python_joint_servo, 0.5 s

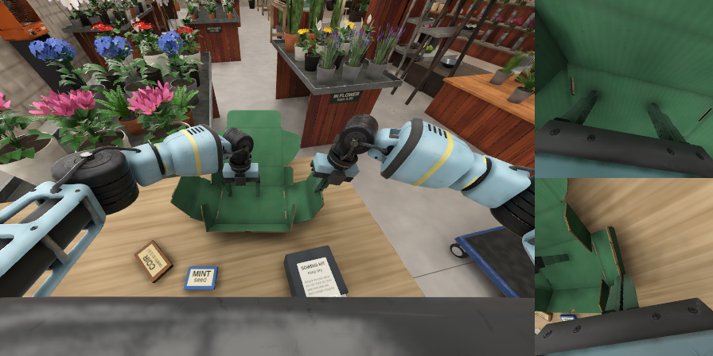R joints 96 41 -78 101 -96 82 -122, 500 -157 107, 1 22 -98, 0 -98 -22, 2. L joints 99 14 -96 64 -90 82 -129, 547 86 16, -16 0 -99, 0 -100 0, 90. Torso joints 441. Base. Head 0 50. Camera 169 0 549, 64 0 -76, 0 -100 0
right.servo_j([1.667, 0.713, -1.369, 1.758, -1.681, 1.427, -2.125])
right.gripper.move(0.002)
left.servo_j([1.736, 0.237, -1.677, 1.111, -1.575, 1.432, -2.259])
left.gripper.move(0.090)
torso.move(0.441)
base.move(0.000, 0.000, 0.000)
head.move(0.001, 0.872)

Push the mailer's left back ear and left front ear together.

right.servo_j([1.832, 0.382, -1.455, 1.619, -1.720, 1.699, -1.909])
right.gripper.move(0.000)
left.servo_j([1.722, 0.230, -1.681, 1.091, -1.578, 1.420, -2.273])
